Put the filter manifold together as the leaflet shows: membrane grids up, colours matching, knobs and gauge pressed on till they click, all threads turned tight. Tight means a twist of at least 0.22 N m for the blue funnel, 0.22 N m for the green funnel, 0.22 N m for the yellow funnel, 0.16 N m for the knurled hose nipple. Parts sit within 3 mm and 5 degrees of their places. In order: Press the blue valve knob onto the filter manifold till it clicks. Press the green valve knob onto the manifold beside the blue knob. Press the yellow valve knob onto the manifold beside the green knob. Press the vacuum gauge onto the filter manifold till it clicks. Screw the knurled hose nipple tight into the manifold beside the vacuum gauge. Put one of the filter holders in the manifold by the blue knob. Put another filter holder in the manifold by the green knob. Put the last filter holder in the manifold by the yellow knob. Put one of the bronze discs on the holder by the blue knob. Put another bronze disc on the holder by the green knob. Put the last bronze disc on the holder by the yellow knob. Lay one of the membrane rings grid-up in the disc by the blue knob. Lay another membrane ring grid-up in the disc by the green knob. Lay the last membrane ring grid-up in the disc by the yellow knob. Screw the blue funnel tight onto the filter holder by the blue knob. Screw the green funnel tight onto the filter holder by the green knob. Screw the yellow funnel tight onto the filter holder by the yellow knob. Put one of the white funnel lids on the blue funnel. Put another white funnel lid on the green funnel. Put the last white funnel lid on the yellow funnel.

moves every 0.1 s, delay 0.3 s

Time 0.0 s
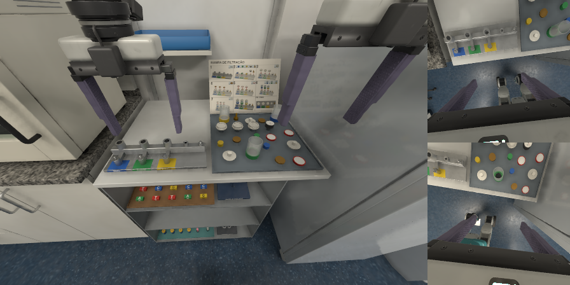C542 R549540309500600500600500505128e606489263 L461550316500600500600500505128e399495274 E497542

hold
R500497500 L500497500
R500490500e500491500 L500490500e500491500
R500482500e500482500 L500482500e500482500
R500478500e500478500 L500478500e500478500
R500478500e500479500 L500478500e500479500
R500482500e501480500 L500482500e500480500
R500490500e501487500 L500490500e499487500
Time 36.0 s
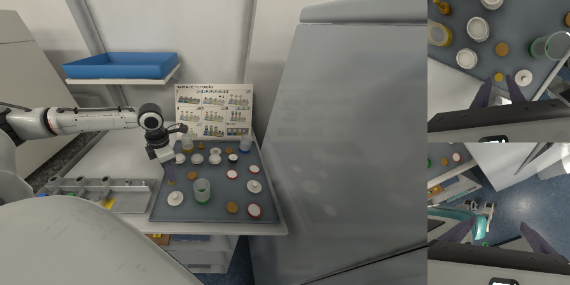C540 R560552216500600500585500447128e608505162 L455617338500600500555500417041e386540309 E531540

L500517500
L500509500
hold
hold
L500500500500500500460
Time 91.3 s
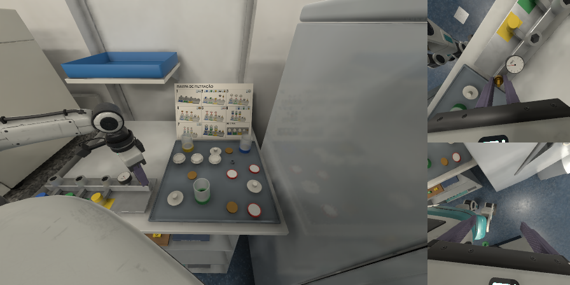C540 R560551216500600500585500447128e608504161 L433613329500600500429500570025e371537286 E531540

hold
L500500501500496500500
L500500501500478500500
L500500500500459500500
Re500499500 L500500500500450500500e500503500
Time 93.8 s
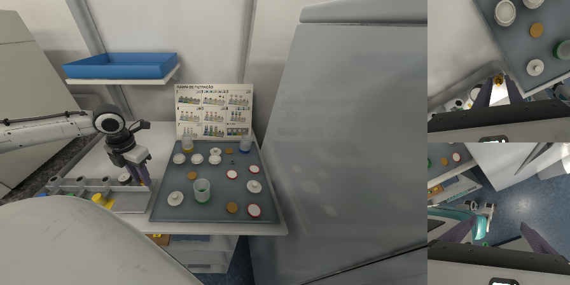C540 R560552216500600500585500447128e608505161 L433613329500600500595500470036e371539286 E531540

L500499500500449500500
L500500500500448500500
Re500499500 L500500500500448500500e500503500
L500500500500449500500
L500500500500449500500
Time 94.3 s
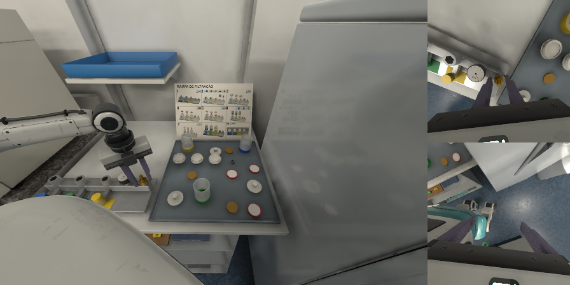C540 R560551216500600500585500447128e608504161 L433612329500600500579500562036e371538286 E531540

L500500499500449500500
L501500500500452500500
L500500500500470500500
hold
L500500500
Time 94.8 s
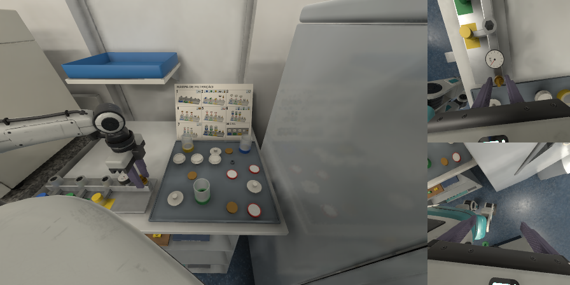C540 R560551216500600500585500447128e608505161 L433613329500600500484500599036e371538286 E531540

L500500500500500500464
hold
hold
hold
hold
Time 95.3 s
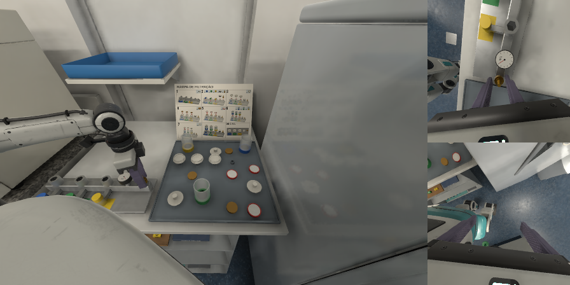C540 R560551216500600500585500447128e608505161 L433613329500600500467500594036e371538286 E531540

hold
L501500499500504500500
Re500499500 L501500499500522500500e500503499
L501500499500541499500
L501500499500550499500
L501500499500553500500
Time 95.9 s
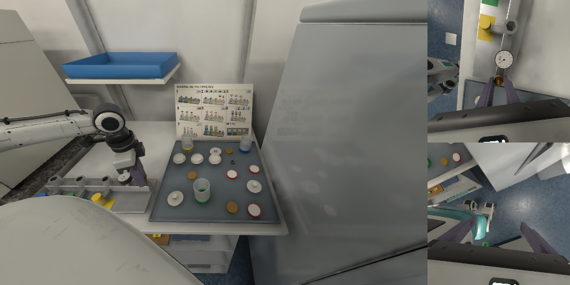C540 R560551216500600500585500447128e608504161 L433613329500600500473500596025e372539286 E531540

L501500499500553500500
L501500499500553500500e500501500
L501500499499553500500
L501500499499553500500
L500500499500552500500
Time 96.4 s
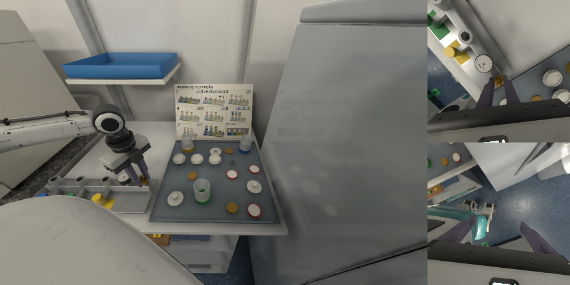C540 R560552216500600500585500447128e608505161 L433613329500600500561500579025e371539286 E531540

Re500499500 L500500499500552500500e500502499
L500500499500552500500
L500500500500552500500
L500500500500552500500
L501500500500552500500
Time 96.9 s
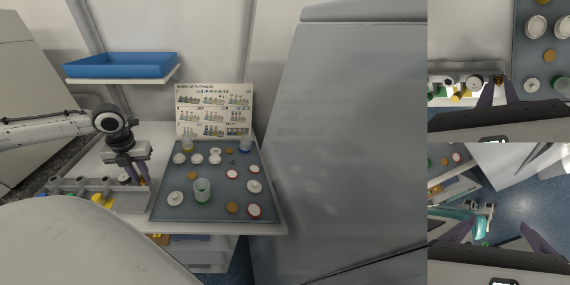C540 R560551216500600500585500447128e608504161 L433613329500600500600500492024e371539286 E531540

L501500500500552500500e500501502
L501500500500552500500
L501500500500552500500
L501500499500552500500
Re500499500 L501500499500553500500e500502500
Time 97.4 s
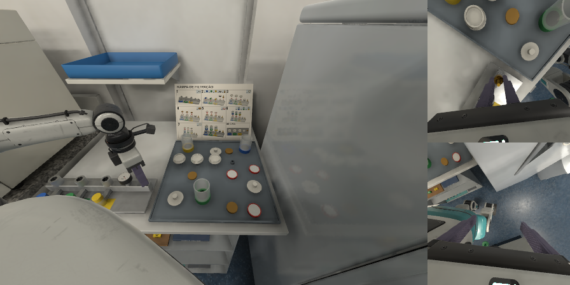C540 R560551216500600500585500447128e608505161 L433613329500600500558500418024e371538286 E531540

L501500499500552500500
L501500499500544500500
L500500499500534500500
L500500499500530500500
L499500500500527500500
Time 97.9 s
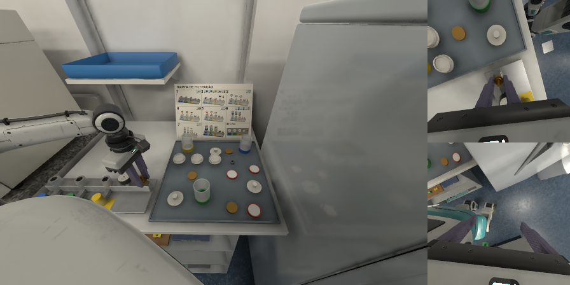C540 R560551216500600500585500447128e608504161 L433613329500600500466500406027e371538286 E531540

L499500500500516500500
hold
hold
L500500500500502500511
hold
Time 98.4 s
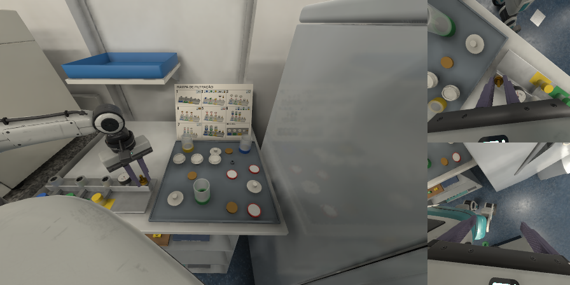C540 R560552216500600500585500447128e608505161 L433613329500600500426500433024e371538286 E531540

hold
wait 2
L500500500
L500500500500497500500
L500500500500477500500e500502502
L500500500500456500500
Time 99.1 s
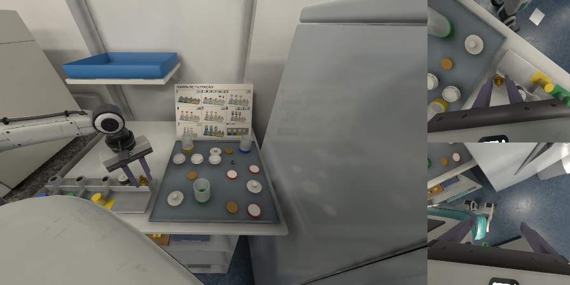C540 R560552216500600500585500447128e608505161 L433613329500600500424500435035e371538286 E531540

L500500500500447500500
L500500499499445500500e500502501
L500500500499445500500
L500500500500445500500
L500500500500445500500
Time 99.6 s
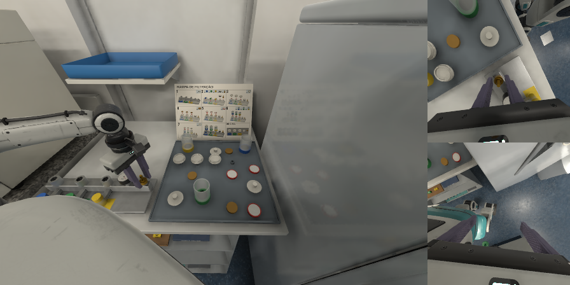C540 R560551216500600500585500447128e608504161 L433613329500600500469500405035e371538286 E531540

Re500499500 L500498500500449500500e500502500
Re503500503 L500487500500468500500
L501475501500489500500
L505471506
L509473513500499500533
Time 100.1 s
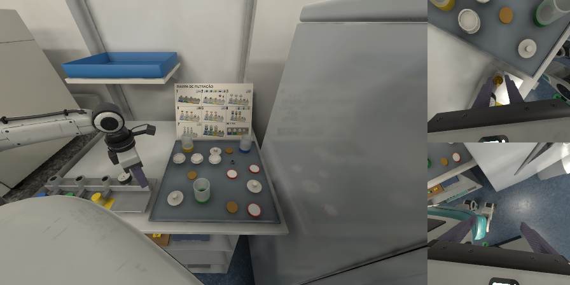C540 R560551216500600500585500447128e608504161 L433612329500600500569500427035e371538286 E531540

L512485517500494500500
L514497519499487500500
L516504522499483500500
L519507526500482500500
L521510529501482500500
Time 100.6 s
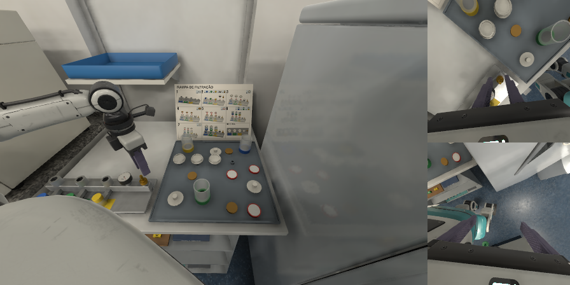C540 R560552216500600500585500447128e608505162 L437601335500600500576500435035e375538294 E531540

L522511531501481500500
L523511531501481500500
Re500500501 L522512530500482500500e524499526
L519511527501482500500
L516509524501482500500
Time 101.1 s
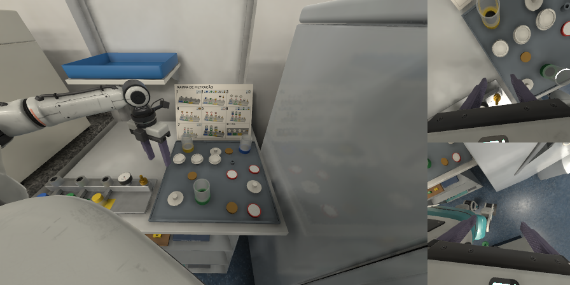C540 R560552216500600500585500447128e608505162 L448605350500600500594500466068e387539310 E531540

L514511519501488500500
L512513516
L507510509
L502506503
hold
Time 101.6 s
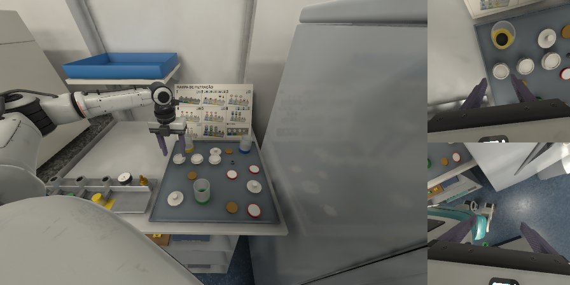C540 R560552216500600500585500447128e609505162 L458611362499600499600500493068e398539320 E531540

hold
hold
hold
hold
L500507500
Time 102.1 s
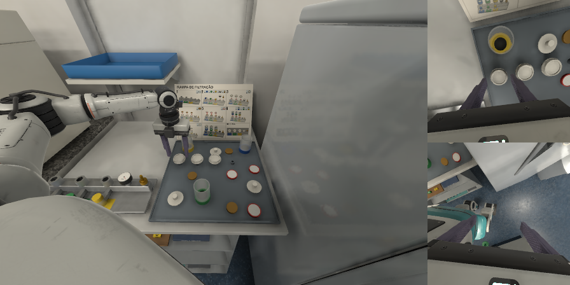C540 R560552216500600500585500447128e609505162 L459614364500600500600500493068e398540320 E531540

L500514500
L500516500
L500513500
L500507500
L500503500
hold
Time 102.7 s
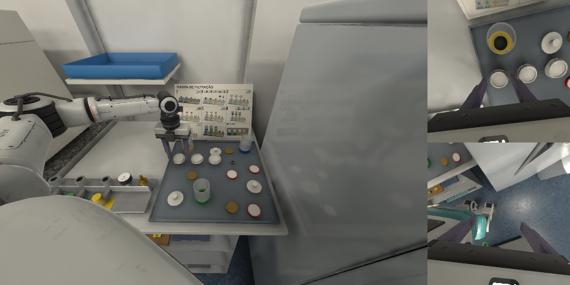C540 R560552216500600500585500447128e609505162 L459620364500600500600500493068e399541320 E531540

L500500500500499500460
L500499500500499500460
L500499500500500500460
hold
L500500500500500500460
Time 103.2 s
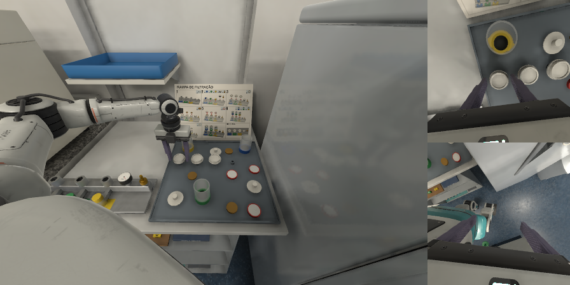C540 R560552216500600500585500447128e609505162 L459620364500600500600500494068e399541320 E531540

L501500500500500500490
L500500500500500500490
L500500500500500500490
hold
hold
hold
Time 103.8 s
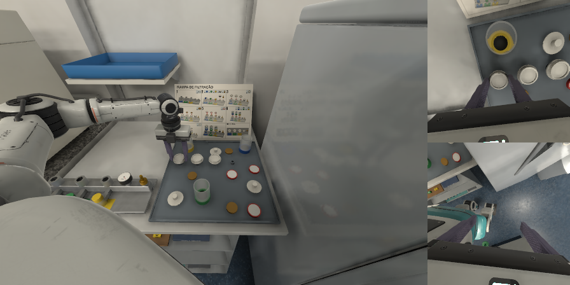C540 R560552216500600500585500447128e609505162 L459620364500600500600500493055e399541320 E531540

hold
L499487500
L495474498
L477475493
L457484486
L449489483
L448491483
L448492483499500500500
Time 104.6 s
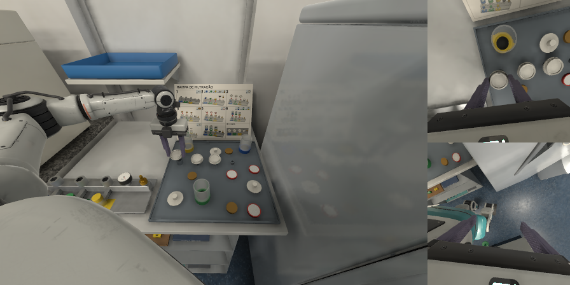C540 R560552216500600500585500447128e608505162 L454612363499600501600501493055e395540317 E531540

L448492483
L447492484
Re500500499 L448492483e481503461
L448492483
L448492484
